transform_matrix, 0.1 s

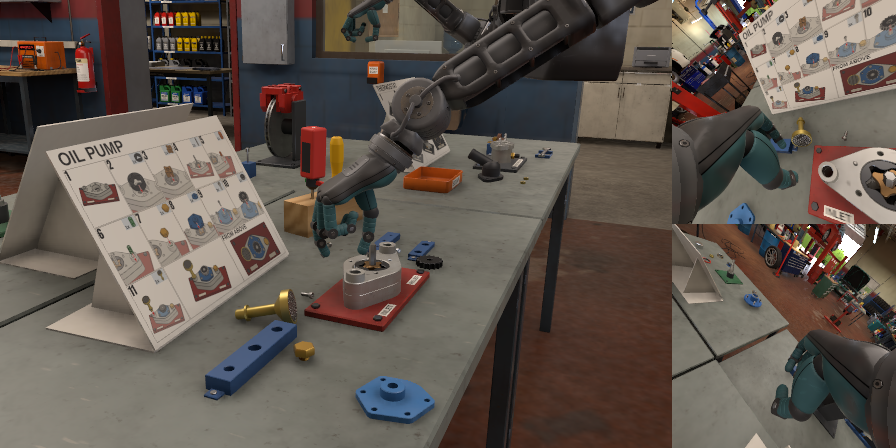R 441 -417 388, 1 -1 -100, 100 2 1, 13, tips 17 27 107, 17 67 108, 6 43 74, -10 41 66. L 436 608 123, -1 0 -100, -97 -25 1, 25, tips 15 -19 125, 15 -74 126, 6 -44 74, -10 -40 66. Base. Camera 397 1468 417, 6 -96 -29, -100 -6 1
right matrix: -0.016 1.000 0.006 0.441 1.000 0.016 -0.005 -0.417 -0.006 0.006 -1.000 0.388; gripper: 0.013; thumb: 0.017 0.027 0.107; index: 0.017 0.067 0.108; middle: 0.006 0.043 0.074; ring: -0.010 0.041 0.066
left matrix: 0.252 -0.968 -0.007 0.436 -0.968 -0.252 0.001 0.608 -0.002 0.007 -1.000 0.123; gripper: 0.025; thumb: 0.015 -0.019 0.125; index: 0.015 -0.074 0.126; middle: 0.006 -0.044 0.074; ring: -0.010 -0.040 0.066
base: 0.000 0.000 0.000

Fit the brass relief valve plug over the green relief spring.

right matrix: -0.016 1.000 0.006 0.441 1.000 0.016 -0.005 -0.417 -0.005 0.006 -1.000 0.388
left matrix: 0.516 -0.856 0.002 0.446 -0.856 -0.516 0.000 0.635 0.001 -0.002 -1.000 0.124; ring: -0.010 -0.040 0.065
